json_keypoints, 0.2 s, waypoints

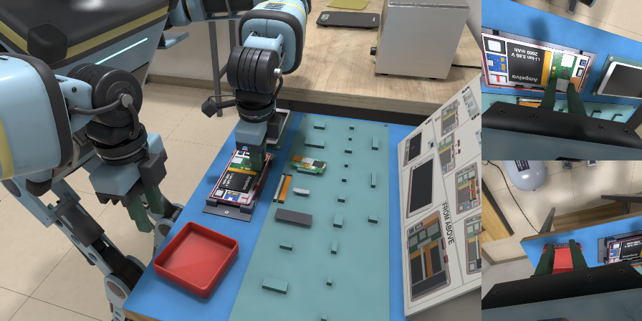R 376 -208 69, 9 2 -100, -15 99 0, 29. L 451 39 30, -3 14 -99, -13 98 15, 21. Base. Camera 689 -484 468, -37 70 -61, 89 45 -4
{"right": {"points": [365.4, -210.3, 188.7, 379.7, -232.6, 69.1, 372.6, -184.2, 69.3]}, "left": {"points": [454.0, 21.9, 148.4, 447.8, 59.2, 32.7, 453.4, 18.7, 26.7]}, "base": [0.0, 0.0, 0.000]}

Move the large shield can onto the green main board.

{"right": {"points": [365.4, -210.4, 188.7, 379.8, -232.9, 69.1, 372.5, -183.9, 69.2]}, "left": {"points": [454.1, 22.0, 148.5, 446.9, 66.6, 33.9, 454.5, 11.4, 25.7]}}
